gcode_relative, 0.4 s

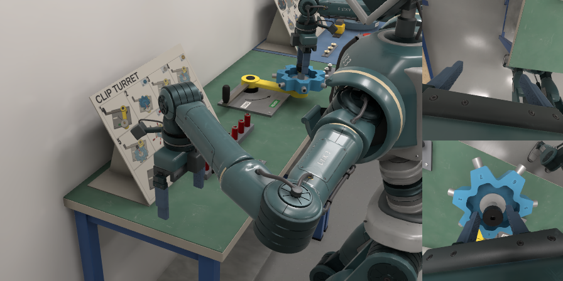R 421 -452 132, 0 0 -100, -63 78 0, 51. L 301 418 181, 1 0 -100, 0 -100 0, 110. Base. Camera -196 1113 798, 46 -74 -50, -85 -53 1

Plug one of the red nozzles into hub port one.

T1 G91 G1 X-0.3 Y1.6 Z14.4 A0.1 B-1.1 C1.0 S50.6
